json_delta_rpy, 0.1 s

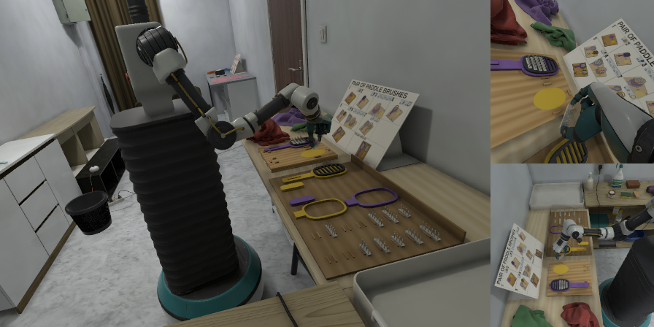R 518 -271 103, 0 0 -100, 87 50 0, 32, tips 15 14 124, 16 78 126, 7 45 63, -10 43 56, -22 42 51. Base. Camera -71 -1140 525, 28 86 -42, 92 -36 -14

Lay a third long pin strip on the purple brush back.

{"arm": {"position": {"x": 9.5, "y": 26.0, "z": -0.2}, "rotation": {"roll": 0.0, "pitch": 0.1, "yaw": 7.1}, "grip": 0.17}}
